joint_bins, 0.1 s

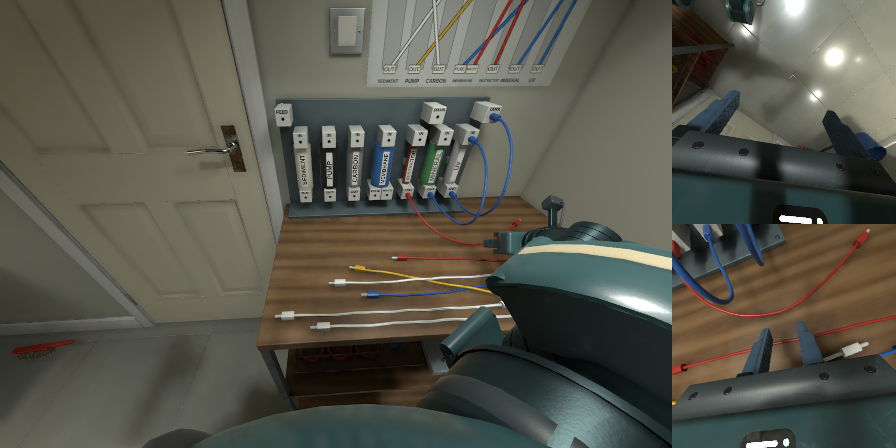R joints 92 142 -108 128 -133 37 44, 218 -615 74, 58 -46 -67, -62 -78 -1, 33. L joints 149 89 -122 125 -73 110 -142, 301 379 210, 0 -1 -100, 1 100 -1, 110. Torso joints 318. Base. Head -34 38. Camera 101 -48 459, 65 -44 -61, -56 -83 0

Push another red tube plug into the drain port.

122 127 130 115 139 120 120 76 128 128 128 128 128 128 128 255 128 128 128 128 128 128
